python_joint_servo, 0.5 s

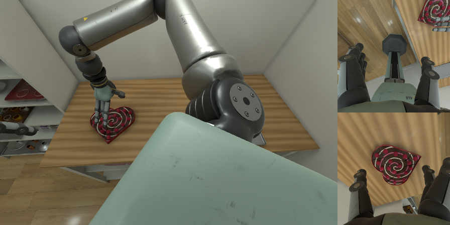R joints 115 45 -120 109 -75 13 49, 503 -265 980, -1 -1 -100, -20 98 -1, 126, tips 0 -76 145, 23 102 130, 0 74 147, -23 101 130. L joints 146 19 -108 111 -72 50 -88, 408 48 1225, 0 0 -100, 0 -100 0, 126, tips 0 76 145, 23 -74 147, 0 -74 147, -23 -74 147. Torso joints 749. Base. Head -60 54. Camera 91 -64 1466, 29 -50 -81, -87 -50 0
right.servo_j([2.006, 0.793, -2.089, 1.901, -1.301, 0.225, 0.860])
right.gripper.move(0.126)
right.move_thumb(0.000, -0.076, 0.145)
right.move_index(0.023, 0.102, 0.130)
right.move_middle(0.000, 0.074, 0.147)
right.move_ring(-0.023, 0.101, 0.130)
left.servo_j([2.554, 0.330, -1.878, 1.935, -1.259, 0.875, -1.542])
left.gripper.move(0.126)
left.move_thumb(0.000, 0.076, 0.145)
left.move_index(0.023, -0.074, 0.147)
left.move_middle(0.000, -0.074, 0.147)
left.move_ring(-0.023, -0.074, 0.147)
torso.move(0.749)
base.move(0.000, 0.000, 0.000)
head.move(-1.050, 0.949)

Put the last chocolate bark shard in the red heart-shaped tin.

finish()
